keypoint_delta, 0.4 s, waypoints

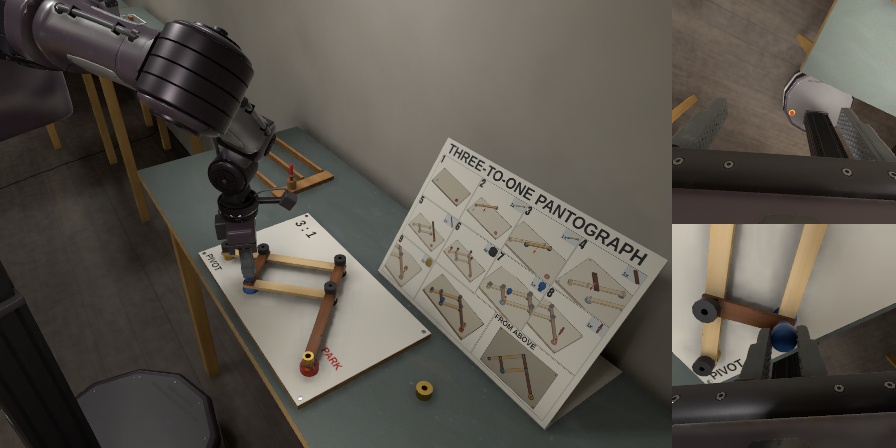R -172 631 722, 0 100 0, 15 0 -99, 24. L -565 350 1271, 0 100 0, 79 0 -61, 110. Base. Camera 704, -1 60 80, 100 1 0

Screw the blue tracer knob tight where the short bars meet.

R500501501500499514500499484 L500500500 B500500500
